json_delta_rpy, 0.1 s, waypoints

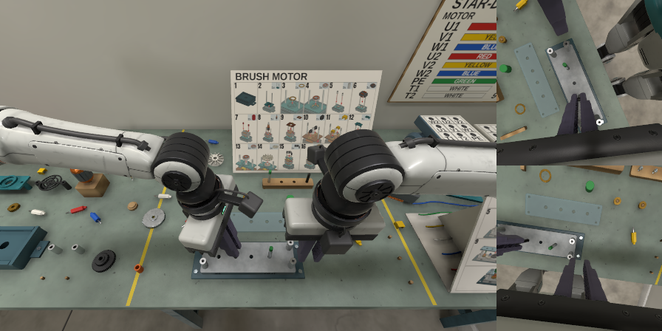R 300 -120 101, 0 0 -100, 0 -100 0, 18. L 322 31 73, -6 -21 -98, -97 25 0, 6. Base. Head 0 48. Camera 149 0 528, 67 0 -74, 0 -100 0

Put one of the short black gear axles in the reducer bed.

{"right": {"position": {"x": 0.2, "y": 0.1, "z": 0.3}, "rotation": {"roll": 0.1, "pitch": 0.1, "yaw": -0.1}}, "left": {"position": {"x": 0.0, "y": 0.2, "z": -13.5}, "rotation": {"roll": 0.0, "pitch": -0.1, "yaw": 0.0}, "grip": 0.00}, "base": {"forward": 0.6, "left": 0.0, "turn_left": 0.0}, "head": {"pan": -0.5, "tilt": -0.3}}
